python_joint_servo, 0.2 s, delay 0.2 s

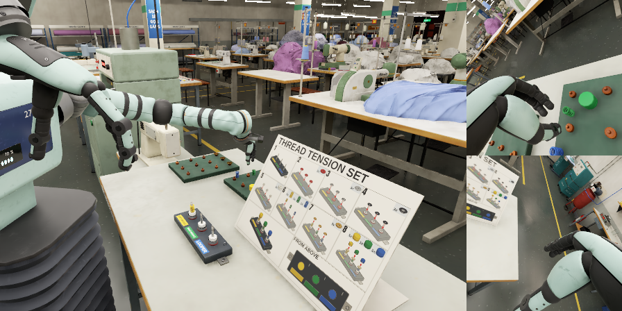R joints 105 95 -65 111 -117 98 -166, 467 -309 1225, 0 0 -100, 100 0 0, 81, tips 13 -10 103, 18 89 104, 3 90 105. L joints 49 59 -38 72 70 -114 133, 557 507 888, 0 2 -100, -16 -99 -2, 20, tips 13 -23 104, 20 -56 105, 6 -56 105. Torso joints 253. Base. Camera 664 -575 1336, -14 92 -37, 99 15 -1
right.servo_j([1.838, 1.650, -1.137, 1.943, -2.038, 1.711, -2.899])
right.gripper.move(0.081)
right.move_thumb(0.013, -0.010, 0.103)
right.move_index(0.018, 0.089, 0.104)
right.move_middle(0.003, 0.090, 0.105)
left.servo_j([0.861, 1.038, -0.658, 1.263, 1.221, -1.992, 2.327])
left.gripper.move(0.020)
left.move_thumb(0.013, -0.023, 0.104)
left.move_index(0.020, -0.056, 0.105)
left.move_middle(0.006, -0.056, 0.105)
torso.move(0.253)
base.move(0.000, 0.000, 0.000)

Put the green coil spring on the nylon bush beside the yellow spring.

right.servo_j([1.839, 1.652, -1.136, 1.944, -2.037, 1.712, -2.899])
left.servo_j([0.895, 0.973, -0.687, 1.063, 1.125, -1.868, 2.265])
left.move_thumb(0.012, -0.023, 0.104)
